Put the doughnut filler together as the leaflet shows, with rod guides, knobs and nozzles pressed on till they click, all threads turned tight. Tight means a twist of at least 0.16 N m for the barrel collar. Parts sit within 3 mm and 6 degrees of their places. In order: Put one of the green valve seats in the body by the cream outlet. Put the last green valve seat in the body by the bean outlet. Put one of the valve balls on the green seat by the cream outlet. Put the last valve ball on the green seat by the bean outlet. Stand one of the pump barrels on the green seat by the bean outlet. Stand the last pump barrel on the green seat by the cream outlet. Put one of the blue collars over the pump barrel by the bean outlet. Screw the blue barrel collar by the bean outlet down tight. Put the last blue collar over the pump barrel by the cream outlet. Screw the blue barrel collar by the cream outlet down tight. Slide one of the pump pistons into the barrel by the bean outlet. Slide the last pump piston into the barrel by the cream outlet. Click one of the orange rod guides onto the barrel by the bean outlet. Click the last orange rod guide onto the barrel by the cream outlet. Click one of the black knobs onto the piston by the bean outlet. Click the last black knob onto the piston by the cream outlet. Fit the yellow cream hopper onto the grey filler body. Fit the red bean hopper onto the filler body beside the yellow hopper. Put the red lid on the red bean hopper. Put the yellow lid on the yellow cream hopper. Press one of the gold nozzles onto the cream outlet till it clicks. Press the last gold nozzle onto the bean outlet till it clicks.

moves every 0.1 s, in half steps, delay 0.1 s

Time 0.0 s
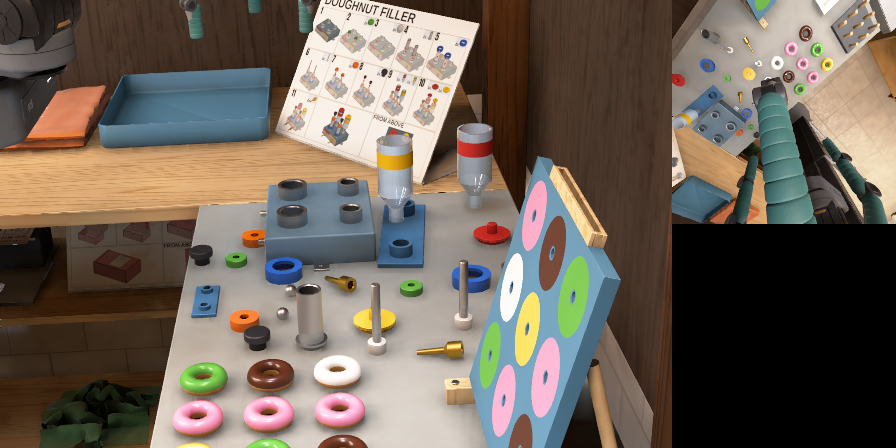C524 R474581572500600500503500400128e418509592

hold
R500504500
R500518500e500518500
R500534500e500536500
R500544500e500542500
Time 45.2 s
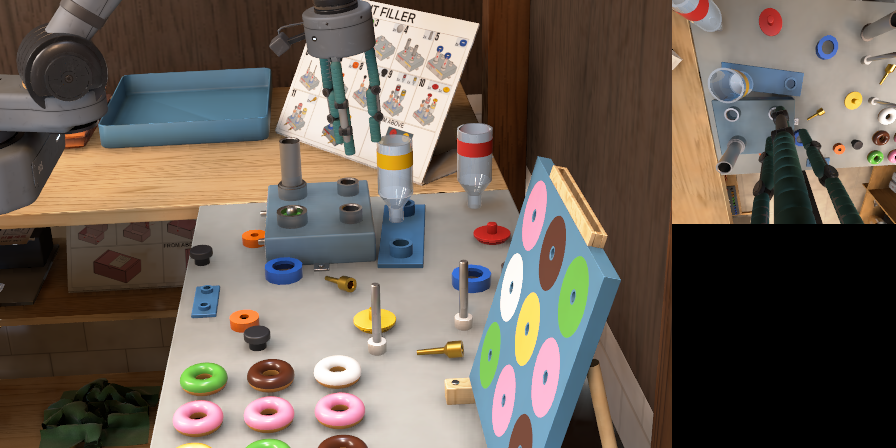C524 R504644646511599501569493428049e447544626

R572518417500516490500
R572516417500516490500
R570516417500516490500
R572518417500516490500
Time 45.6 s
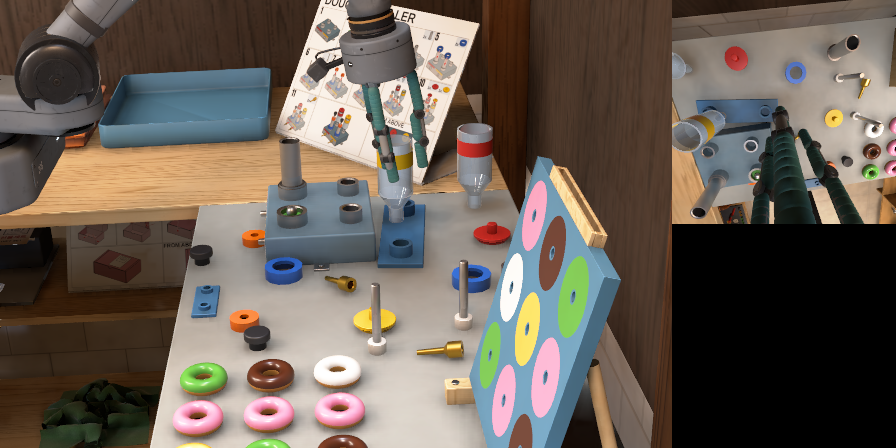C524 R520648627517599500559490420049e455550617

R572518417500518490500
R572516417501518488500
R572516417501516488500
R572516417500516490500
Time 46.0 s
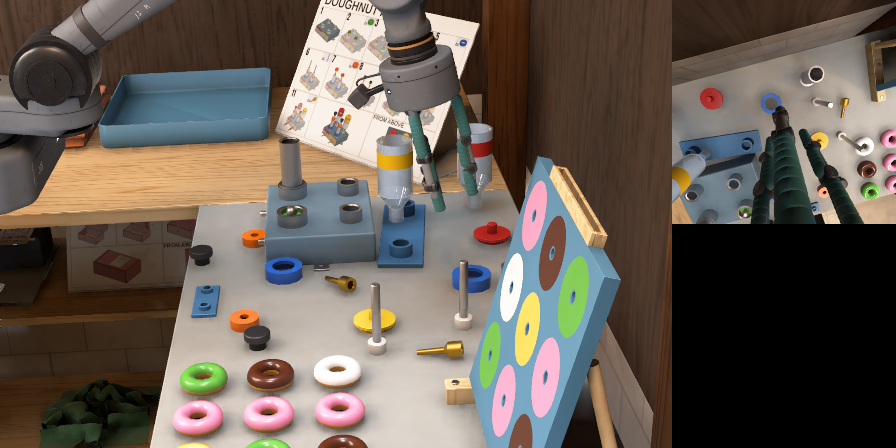C524 R536652609523597498547487413049e463559609

R574518417500516490500
R561522433500512490500
R540530458500508492500
R521526483
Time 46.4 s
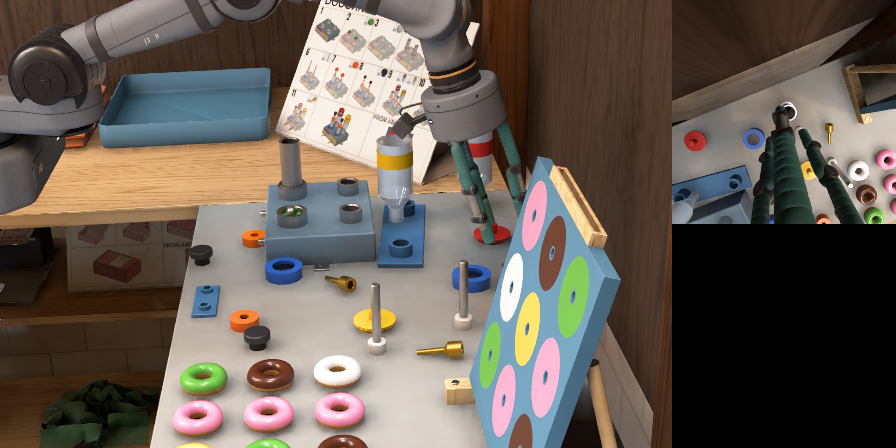C524 R551656591529596496536485408049e471575600

R510512496
hold
hold
hold
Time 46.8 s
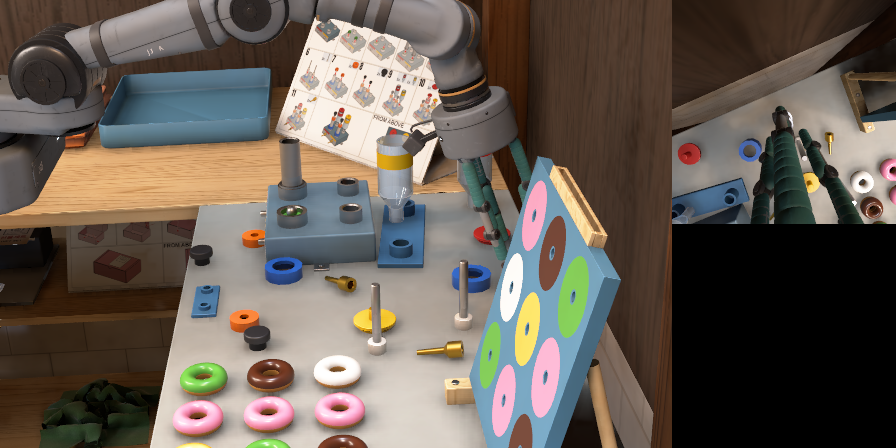C524 R553659589530595496535485407049e473580599

R500524502
R500544502
R500548500
R500540500500502500500
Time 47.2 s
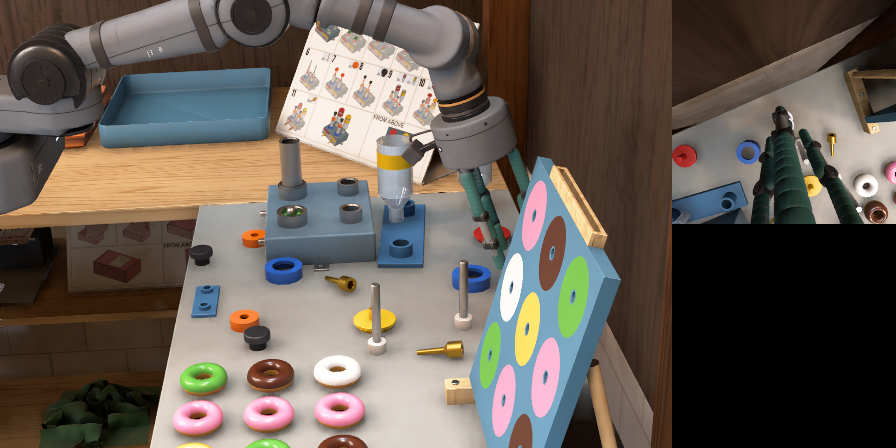C524 R553664589530595496535485408049e474581599

R500524502
hold
R500500500
hold
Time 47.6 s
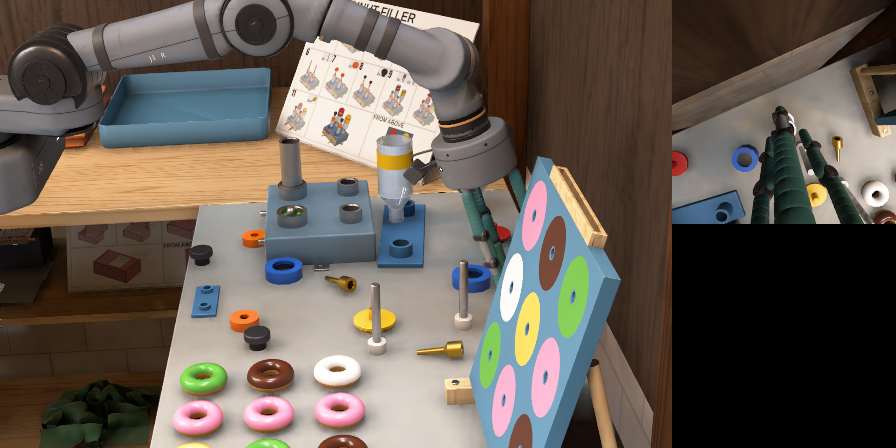C524 R553670589530595495534485407049e474584599

R500500500500500500476
hold
hold
hold
hold
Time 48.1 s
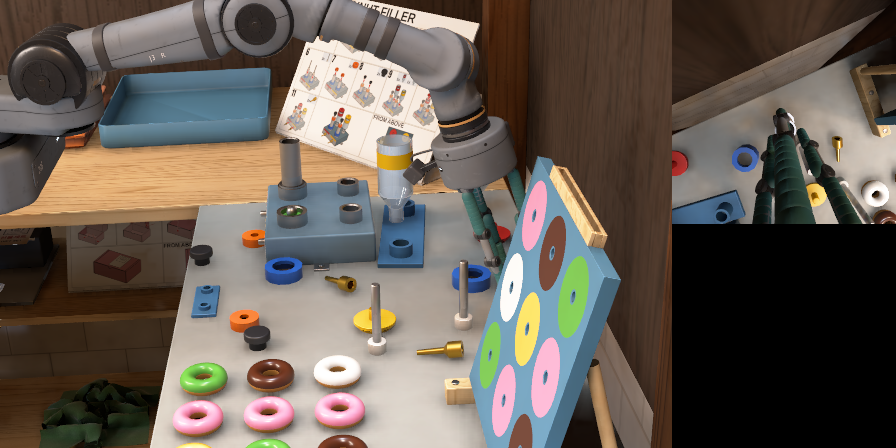C524 R553670589530595495534485407038e474584599

hold
hold
hold
R500496500
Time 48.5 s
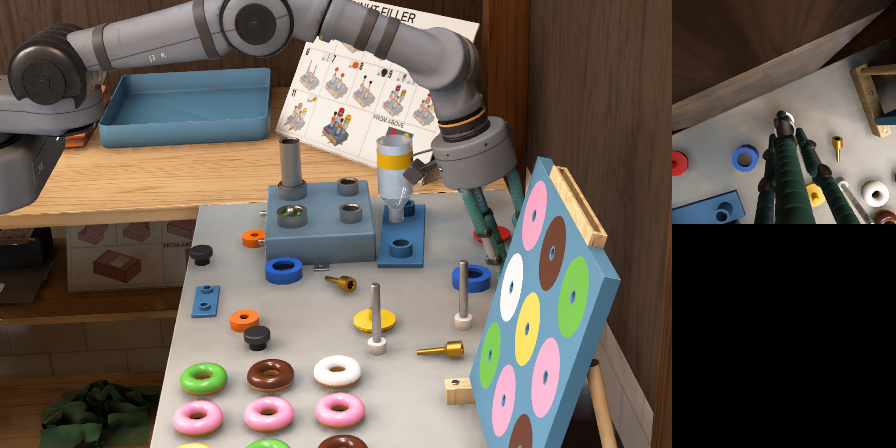C524 R553670589530595495534485407033e474584599

R498476502
R492452506
R467442527500498500500e470430501
R440446549500496500500
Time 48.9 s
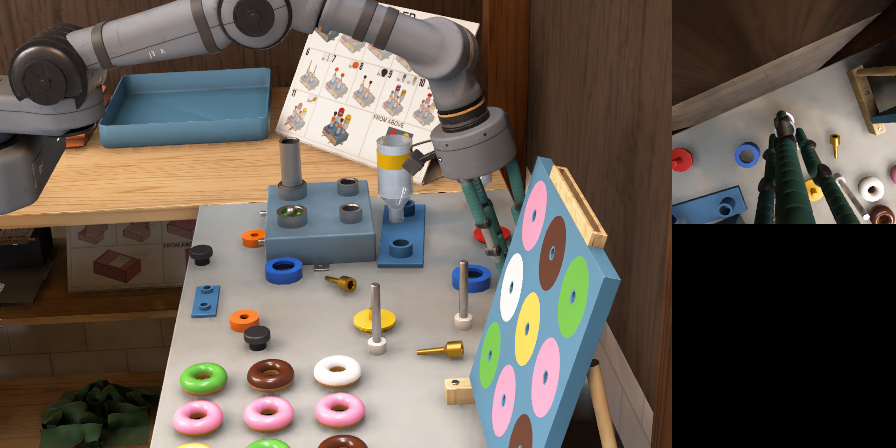C524 R553665590530595495534485407033e473580600

R421460561500494500500
R413474566502494502500
R413484570502494504500
R413486568500494504500
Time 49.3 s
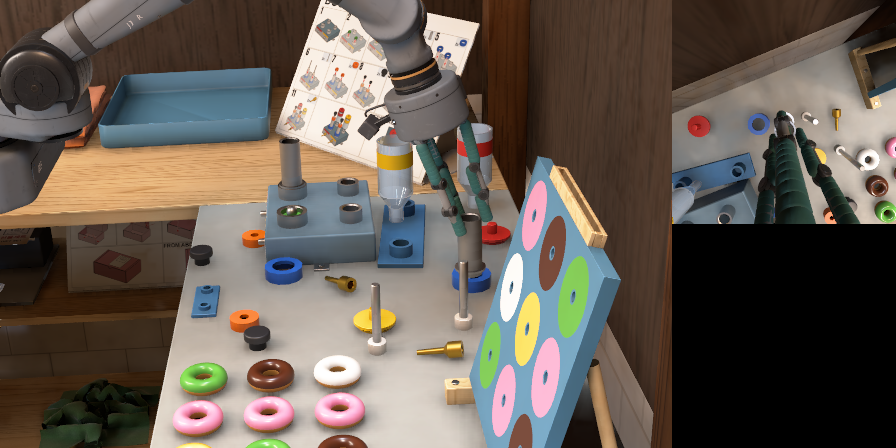C524 R537656602532595496537484409033e461559603

R413486568500494504500
R415486568500494502500
R415486568500494502500
R415484568500496504500
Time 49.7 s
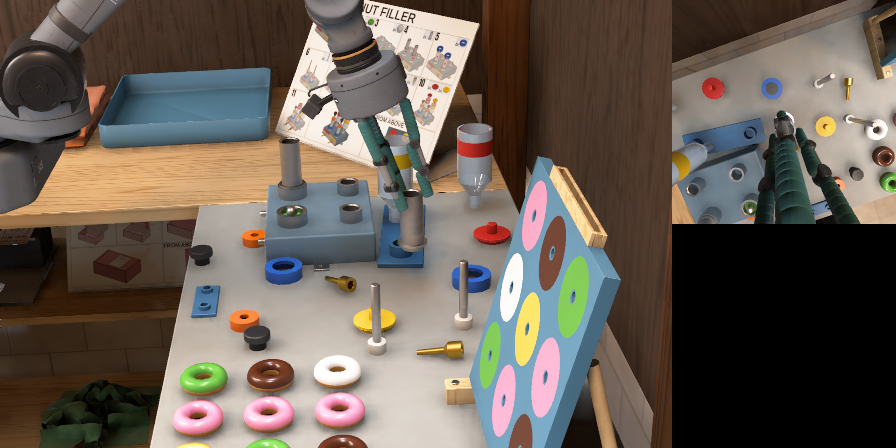C524 R518653617532595498542484411033e448547610

R415484570500496504500
R415486570500494502500
R415486568500494502500
R415484568500494502500
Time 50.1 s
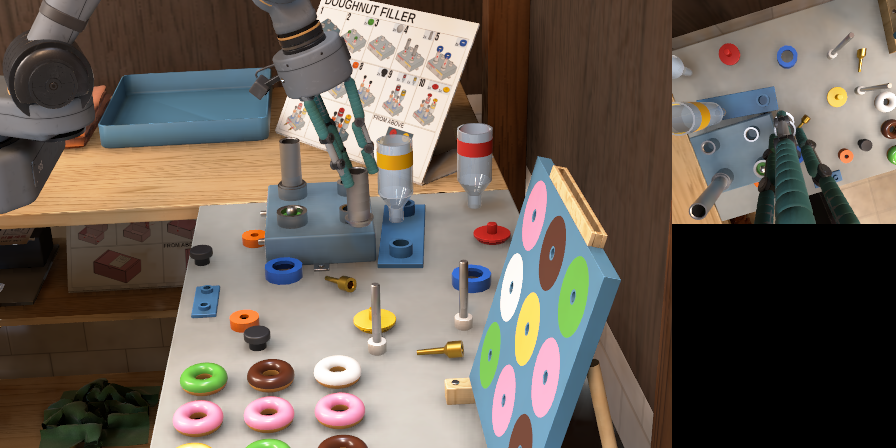C524 R499649632532595499545484412033e436538617

R417486569500494502500
R421488567500496502500e455488518
R442504550500496502500e477498515
R463520528
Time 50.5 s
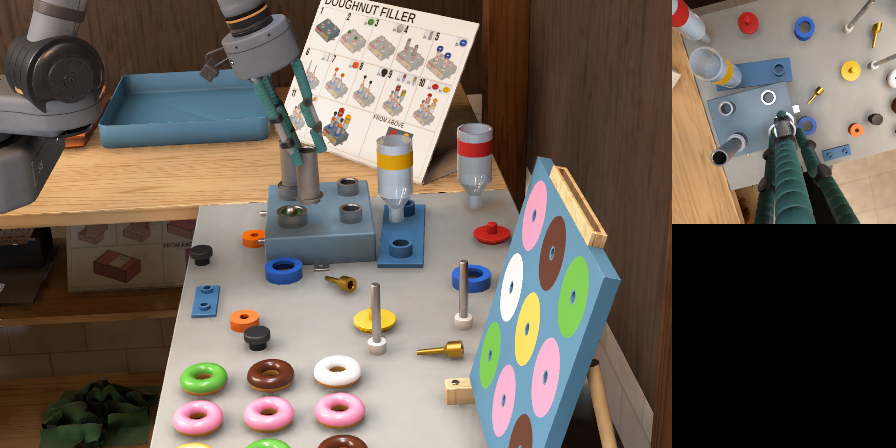C524 R481646647532595500549484414033e424534621

R483518513
hold
hold
hold
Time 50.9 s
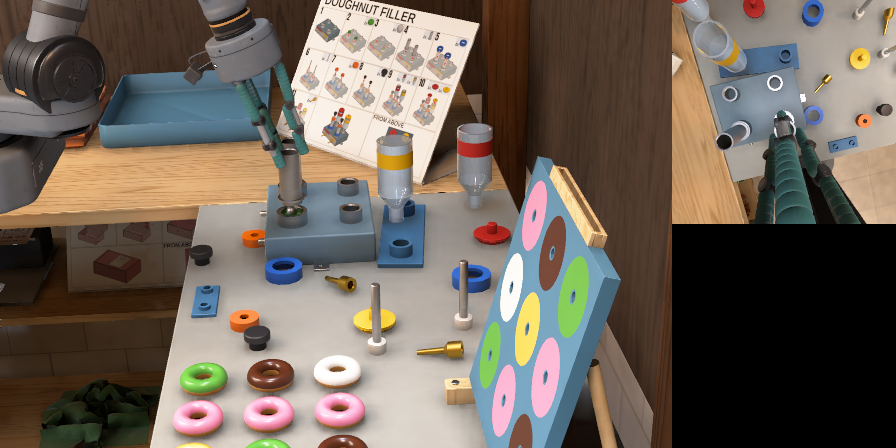C524 R476649651531595501550484415033e424534624

R502514500
R502526502500500502500
R500526500
R500518500
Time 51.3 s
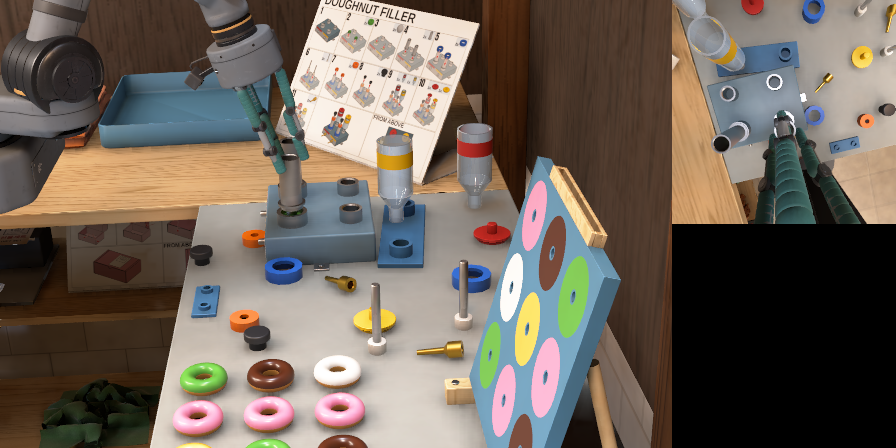C524 R476652651530595501550485415033e426535626

R500512500
hold
hold
hold
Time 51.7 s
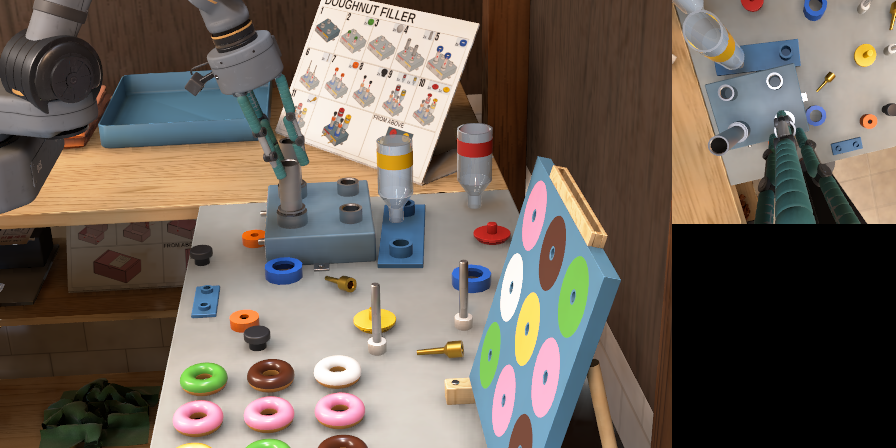C524 R476653651530595501550485415033e427536626

R502512498
R500518498
hold
hold
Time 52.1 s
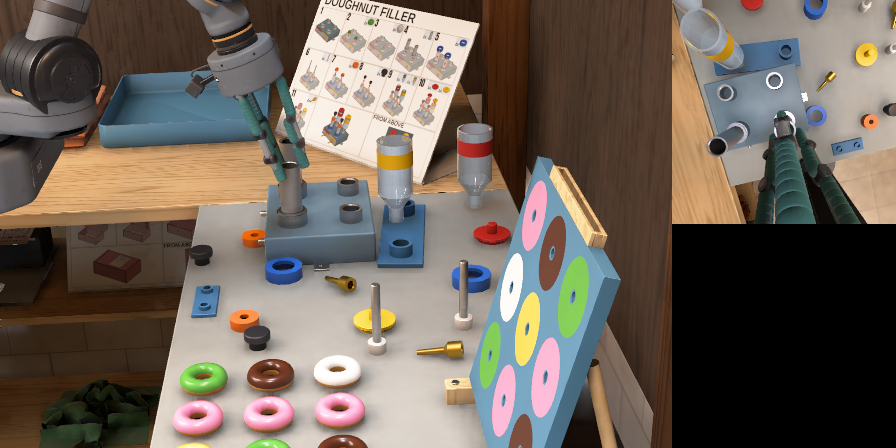C524 R476654651531595501550485415033e428536627

R502508500
R502504500
hold
hold
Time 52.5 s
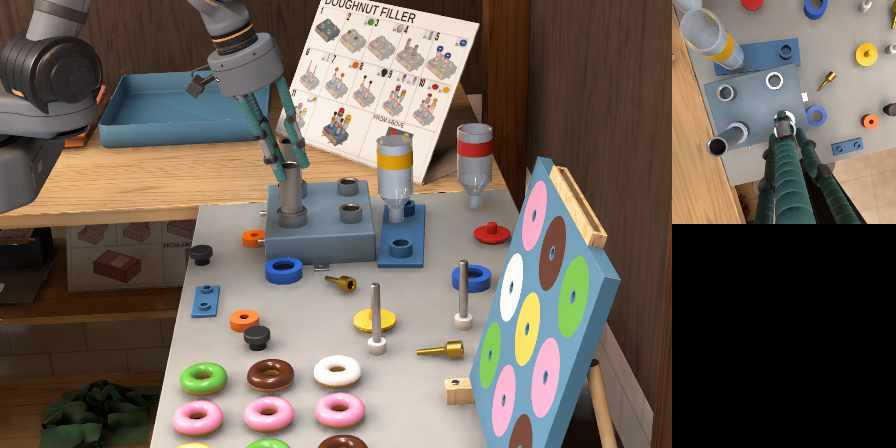C524 R476654651530595501550485415033e428536627

R500504500500500500533
hold
hold
hold
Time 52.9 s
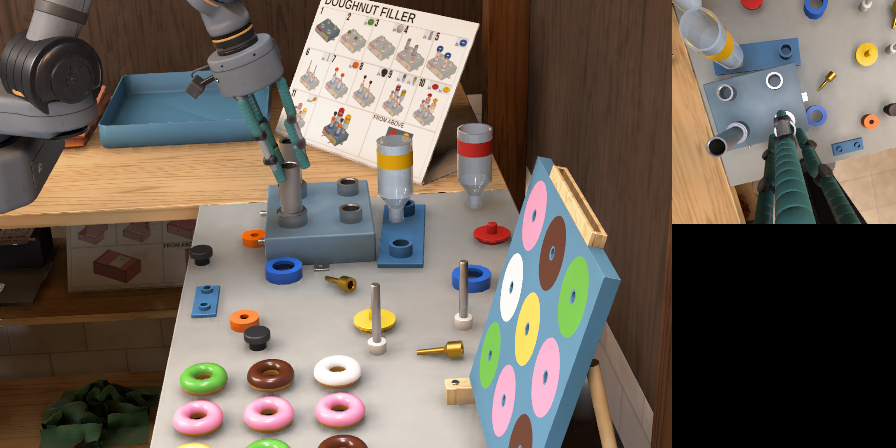C524 R476655651530595501550485415038e428537627

hold
hold
hold
hold
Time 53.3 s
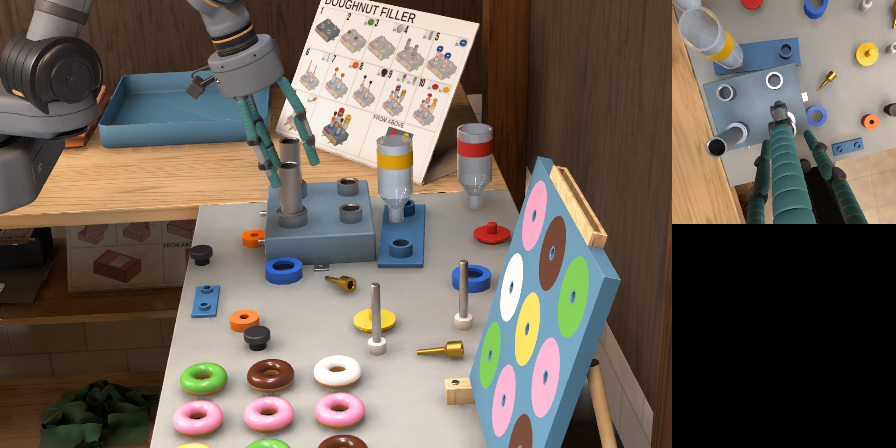C524 R476655651530595501550485415066e428537627

R500496500
R502480500
R500462496500498500500
R497454480498490506500
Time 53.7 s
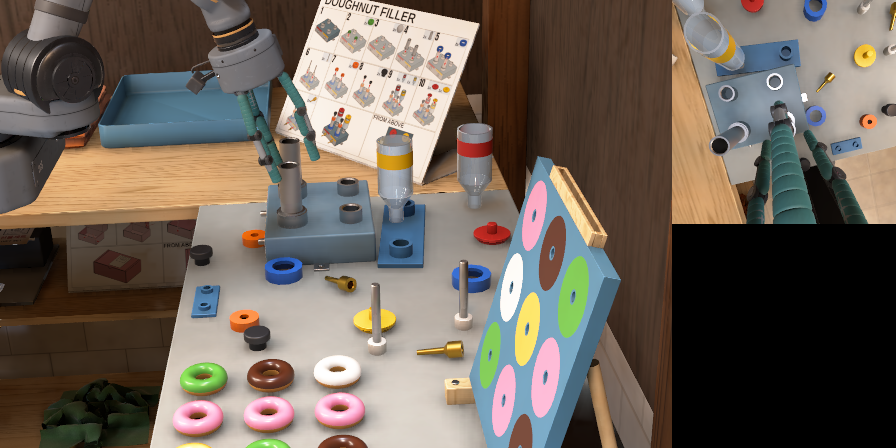C524 R476652651530595501550485415066e427536626

R494460462495480512500
R494482452495472516500
R492506450493470518500
R492528450493468518500
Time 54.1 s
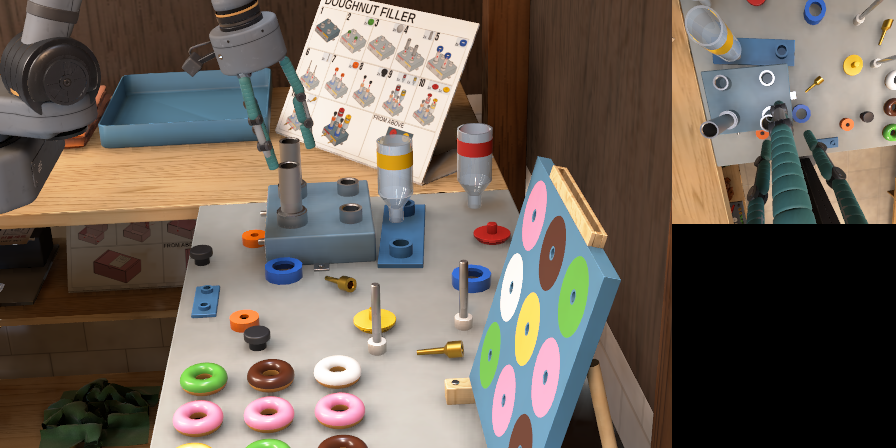C524 R475645643521598502564488424066e423533618

R494544450493470516500
R494566454495474514500
R496584462495478512500
R497594474496484508500
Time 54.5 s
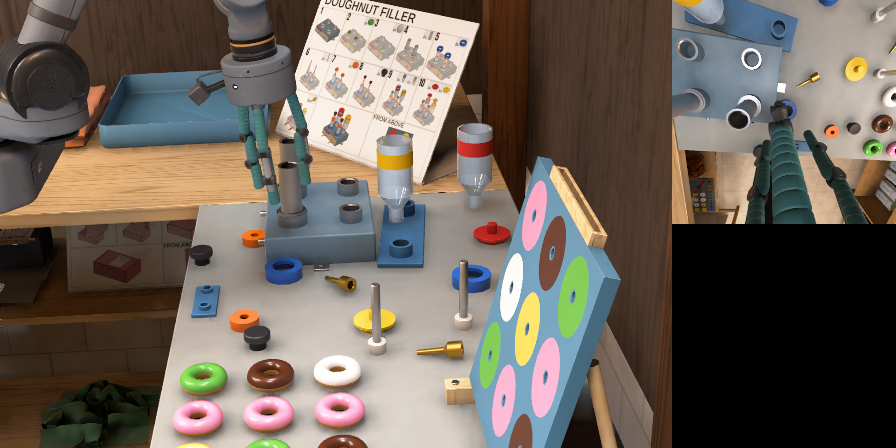C524 R473657632509600501580493440066e431537615

R497592486498490504500
R496572492
R498548498
R500524500
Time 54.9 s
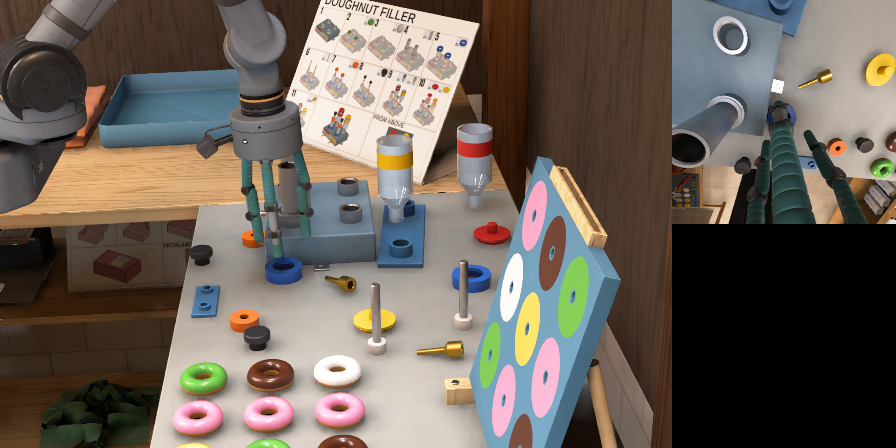C524 R473675629506600500584495445066e445547618

hold
hold
hold
R500520500
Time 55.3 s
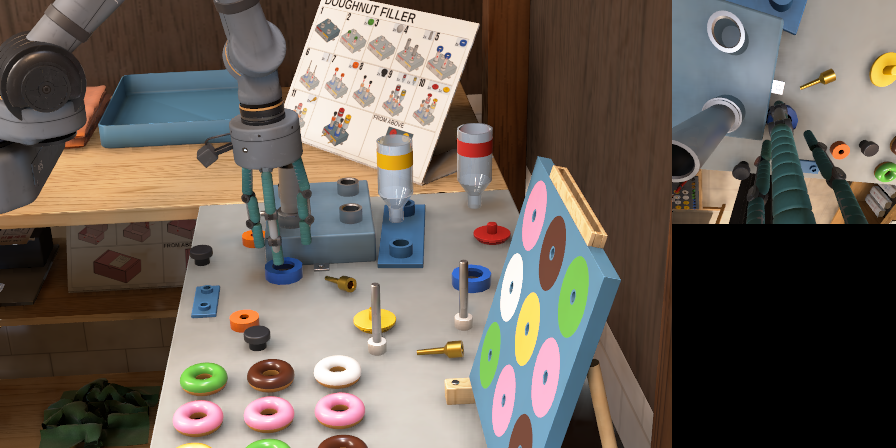C524 R473677629506600500584495445066e447549619

R500542500
R500546500
R500538500
R500522500
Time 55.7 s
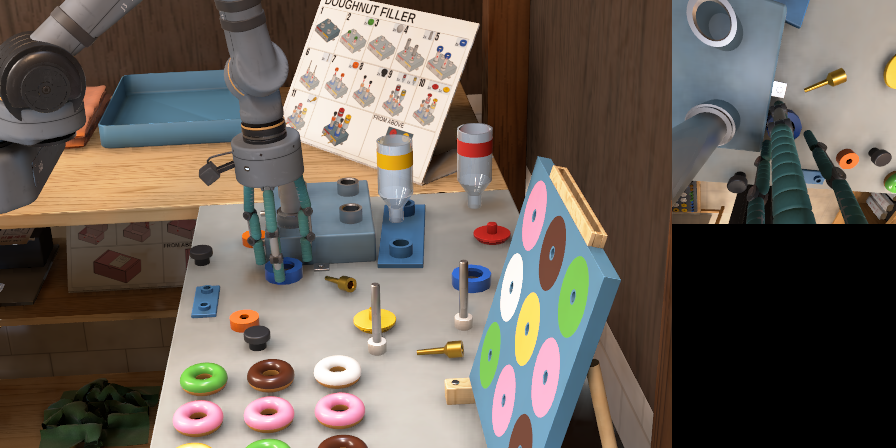C524 R473685629506600500584495445066e451555621

hold
hold
R500500500500500500481
hold
hold
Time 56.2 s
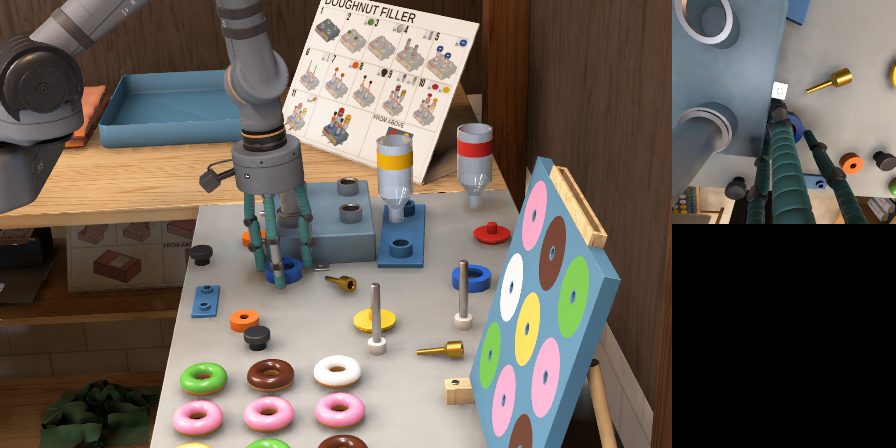C524 R473687629506600500584495445066e452557621

hold
hold
hold
hold
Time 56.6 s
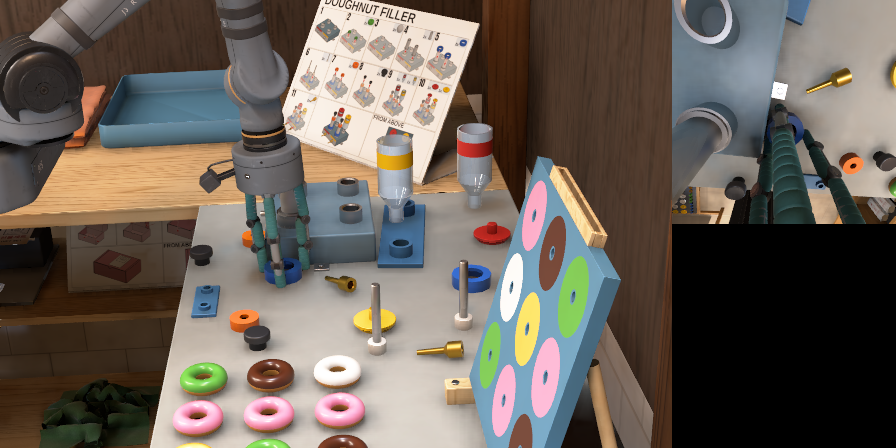C524 R473687629506600500584495445056e452557621

hold
R500496500
R500476500
R500450500
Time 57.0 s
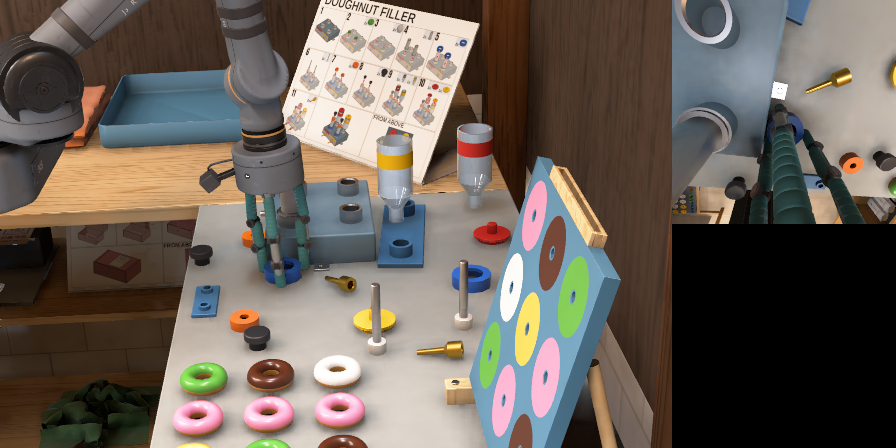C524 R473687629506600500584495445056e452557621

R498422502500498500500
R498402502
R500394504500496502500
R500392506500492502500
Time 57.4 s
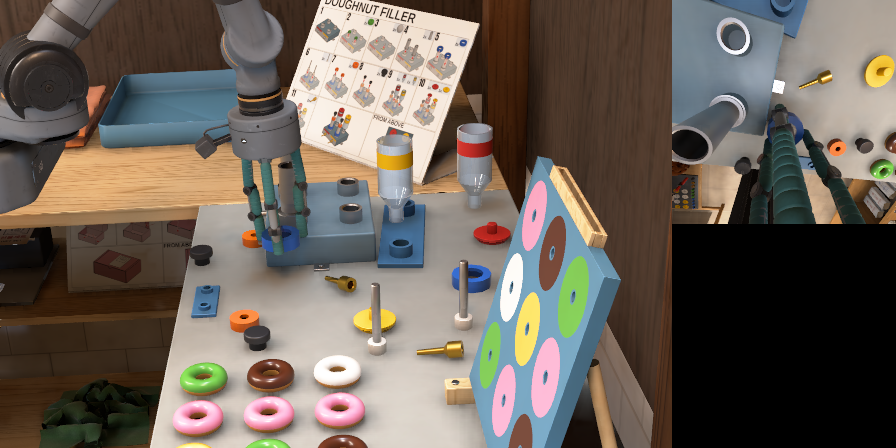C524 R473671629507600501584494446056e443544618

R501392512498488502500
R501400518498482502500
R503428528498474502500
R505460534498466502500
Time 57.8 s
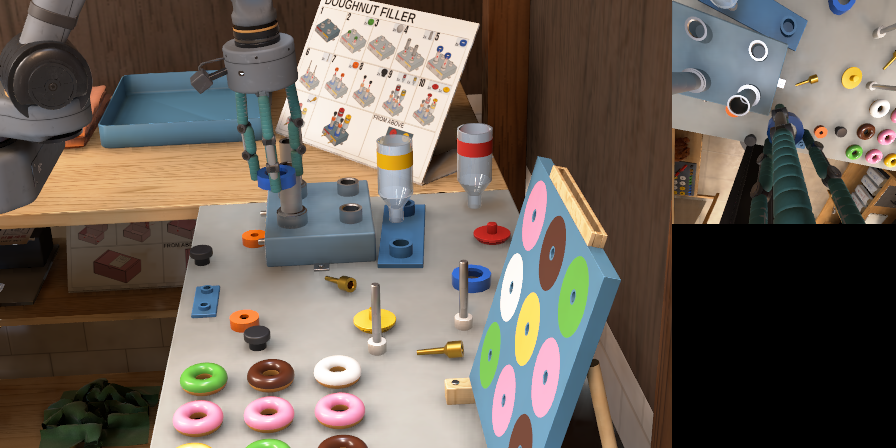C524 R473647632506600501589495454056e428534613

R506484538496462502500
R504496538498462502500
R502500538498462500500
R502502536498464500500
